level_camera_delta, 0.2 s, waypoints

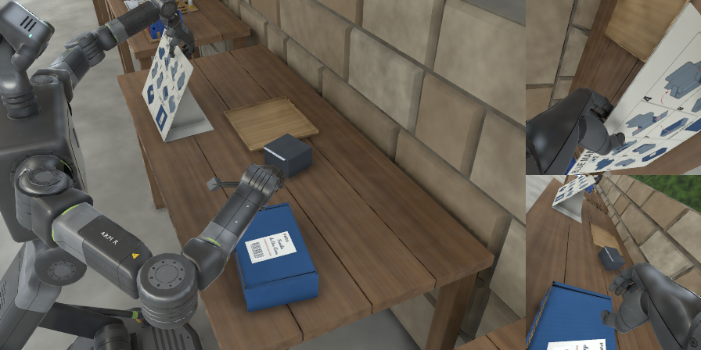R -46 791 936, 2 97 25, 10 -26 96, 36, tips 15 21 124, 20 72 125, 4 73 126, -13 73 122, -27 75 109. L -358 732 1703, -46 85 26, -87 -38 -31, 24, tips 15 -26 124, 21 -65 125, 4 -65 125, -12 -65 121, -28 -67 109. Base. Camera 973, -4 61 79, 100 6 0

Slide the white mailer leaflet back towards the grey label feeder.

R500500500500500500499t500500500i501500500m500499500r500501501l500500500 L499501501500500500492t500496500i500505500m500505500r500505500l500505500 B500500500
